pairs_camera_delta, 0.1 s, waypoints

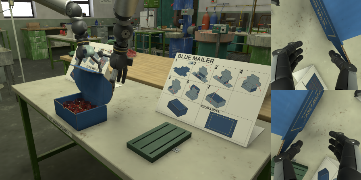R -86 -28 934, -17 85 50, 21 -46 86, 75, tips 0 -47 144, 23 45 147, 0 45 147, -23 45 147. L -227 -79 1076, 19 97 15, -97 21 -11, 75, tips 0 47 145, 23 -45 147, 0 -46 147, -23 -45 147. Base. Camera 1220, -1 -94 -33

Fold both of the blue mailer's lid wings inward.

R: position x=+4 y=+0 z=-1 rotation rx=+0.1 ry=+0.0 rz=+0.1 thumb thumb_x=+0 thumb_y=+1 thumb_z=+0 index index_x=+0 index_y=+0 index_z=+0 | L: position x=+1 y=-2 z=+4 grip=-1 thumb thumb_x=+0 thumb_y=-1 thumb_z=+0 index index_x=+0 index_y=+1 index_z=+0 middle middle_x=+0 middle_y=+1 middle_z=+0 ring ring_x=+0 ring_y=+1 ring_z=+0 | base forward=+0 left=-1 turn_left=+0.0
